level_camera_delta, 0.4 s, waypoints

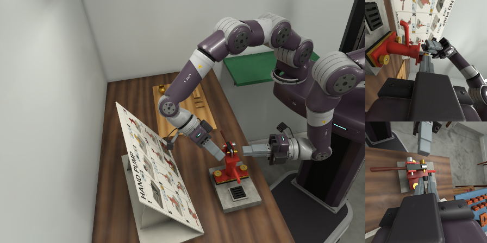R 60 660 588, 64 72 -28, 19 -49 -85, 12. L 148 661 598, -100 -1 1, 1 -100 0, 0. Base. Camera 815, -5 66 75, 100 8 0

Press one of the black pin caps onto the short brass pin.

R507500503500500500488 L484500504500499500500 B500500500
